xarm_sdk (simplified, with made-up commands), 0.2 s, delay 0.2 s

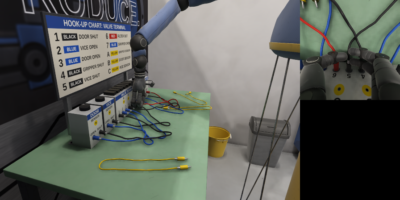R 701 -419 886, 3 0 -100, 34 94 1, 3, tips 0 -18 157, 15 5 160, -15 10 159. Base. Camera 673 595 1287, -3 -94 -33, -100 3 0
arm.set_servo_cartesian([700.7, -419.1, 885.7, 179.7, 1.5, 160.1])
arm.set_gripper_position(18)
arm.move_thumb(0.0, -18.2, 157.1)
arm.move_index(15.2, 5.3, 160.1)
arm.move_middle(-15.2, 9.8, 159.3)
base.move(0.0, 0.0, 0.0)

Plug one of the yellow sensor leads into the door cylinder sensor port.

arm.set_servo_cartesian([700.4, -421.3, 885.9, 180.3, -0.5, 160.2])
arm.set_gripper_position(1)
arm.move_thumb(0.0, -16.2, 157.1)
arm.move_index(15.2, 2.3, 159.1)
arm.move_middle(-15.2, 6.6, 159.3)
base.move(-0.1, 0.1, 0.0)
